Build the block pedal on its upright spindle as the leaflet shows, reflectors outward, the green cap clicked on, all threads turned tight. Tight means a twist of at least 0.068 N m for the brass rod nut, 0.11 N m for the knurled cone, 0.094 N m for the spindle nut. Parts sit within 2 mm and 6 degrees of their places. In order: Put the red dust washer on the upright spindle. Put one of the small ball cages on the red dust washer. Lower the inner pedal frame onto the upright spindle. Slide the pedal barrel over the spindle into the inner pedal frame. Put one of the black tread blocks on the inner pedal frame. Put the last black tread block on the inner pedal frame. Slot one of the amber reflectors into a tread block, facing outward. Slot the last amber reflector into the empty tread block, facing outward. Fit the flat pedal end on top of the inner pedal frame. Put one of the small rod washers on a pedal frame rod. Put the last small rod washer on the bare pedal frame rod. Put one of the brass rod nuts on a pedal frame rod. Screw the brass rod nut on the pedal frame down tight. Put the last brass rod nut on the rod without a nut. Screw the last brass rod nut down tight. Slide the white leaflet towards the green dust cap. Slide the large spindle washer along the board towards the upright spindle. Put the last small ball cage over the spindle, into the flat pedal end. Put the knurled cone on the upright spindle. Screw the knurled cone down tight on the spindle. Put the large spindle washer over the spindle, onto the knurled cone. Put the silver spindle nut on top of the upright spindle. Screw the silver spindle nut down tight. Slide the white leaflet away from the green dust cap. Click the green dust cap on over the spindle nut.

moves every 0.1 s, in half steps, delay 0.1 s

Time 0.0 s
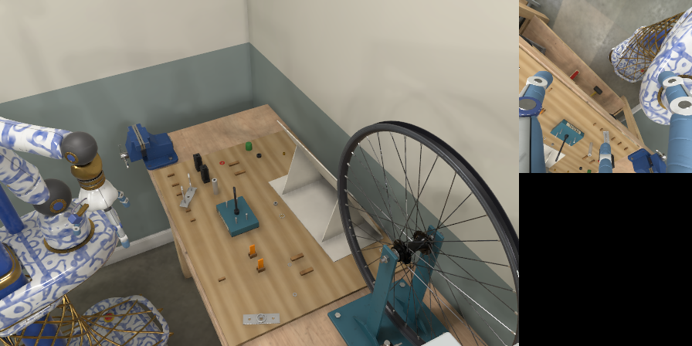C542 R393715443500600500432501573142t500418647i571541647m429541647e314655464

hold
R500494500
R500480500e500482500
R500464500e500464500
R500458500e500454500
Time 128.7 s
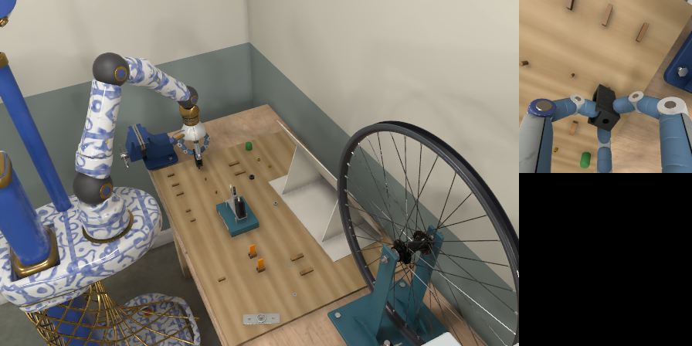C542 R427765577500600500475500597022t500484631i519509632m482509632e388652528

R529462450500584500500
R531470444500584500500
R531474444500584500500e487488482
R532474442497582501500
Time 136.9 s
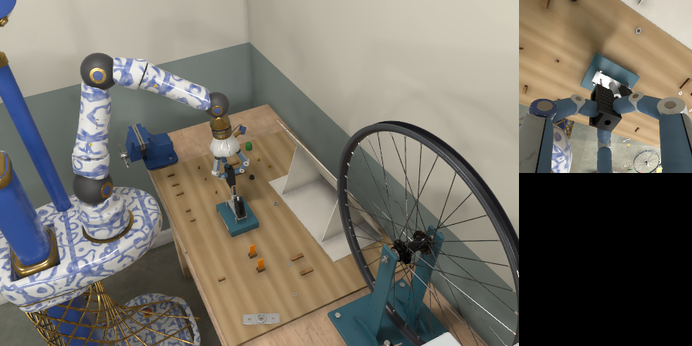C542 R464742521507600494542491410022t500484631i519509632m482509632e386646515

Rt500499500
hold
hold
Rt500502498i490496494m510496495
hold
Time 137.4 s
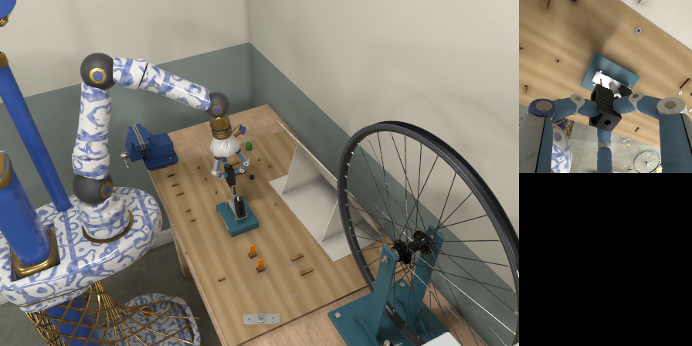C542 R464742521507600494542491410022t500484631i519509632m482509632e386646515

hold
Ri490497495
Rm510498495
hold
R500502500
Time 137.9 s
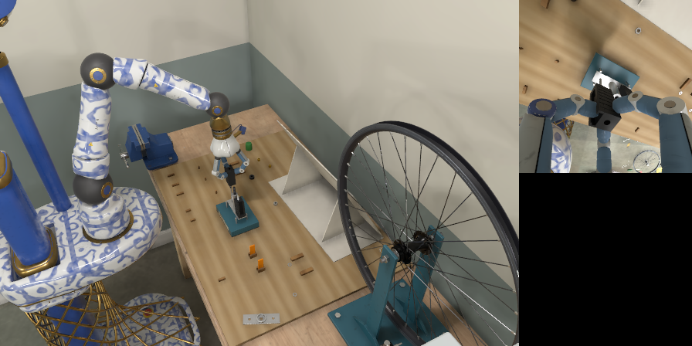C542 R464742521507600494542491410022t500484630i519508632m482508632e386646515

hold
R500502500
R501504498
R501506498
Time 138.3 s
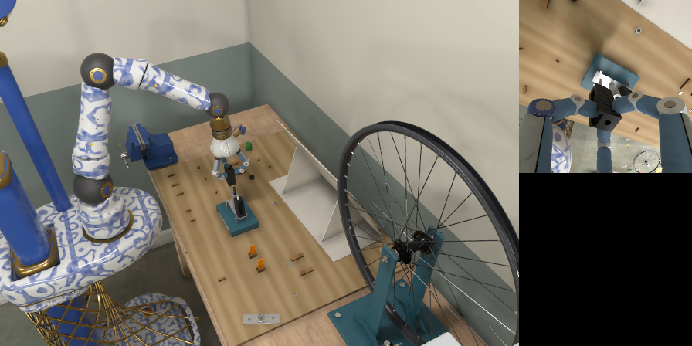C542 R464742521507600494542491410022t500484630i519508632m482508632e386646515

hold
hold
hold
R500500500
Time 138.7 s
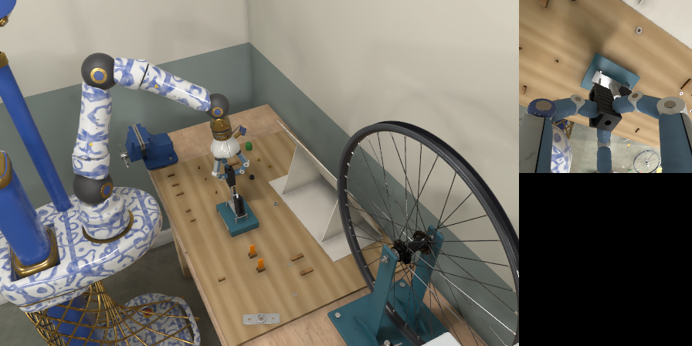C542 R464743521507600494542491410022t500484630i519508632m482508632e386646515

hold
R500506500
R500520500
R500534500t500501500i489498494m510497494
R498548499
